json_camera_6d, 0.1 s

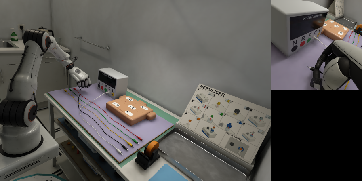R -429 -28 1325, -2 77 64, 90 29 -32, 0, tips 24 52 154, 26 78 157, 9 64 92, -15 60 82, -31 59 74. Base. Camera 1424, 16 -90 -39
{"arm": {"position": [-0.429, -0.028, 1.325], "rotation": [0.436, -0.568, 0.698, 0.900, 0.294, -0.323], "gripper": 0.000, "thumb": [0.024, 0.052, 0.154], "index": [0.026, 0.078, 0.157], "middle": [0.009, 0.064, 0.092], "ring": [-0.015, 0.060, 0.082], "little": [-0.031, 0.059, 0.074]}, "base": [0.000, 0.000, 0.000]}

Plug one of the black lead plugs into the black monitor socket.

{"arm": {"position": [-0.408, -0.025, 1.337], "rotation": [0.565, -0.519, 0.641, 0.825, 0.337, -0.454], "gripper": 0.000, "thumb": [0.025, 0.056, 0.153], "index": [0.027, 0.075, 0.155], "middle": [0.009, 0.064, 0.091], "ring": [-0.015, 0.060, 0.081], "little": [-0.031, 0.059, 0.074]}, "base": [0.000, 0.000, 0.000]}
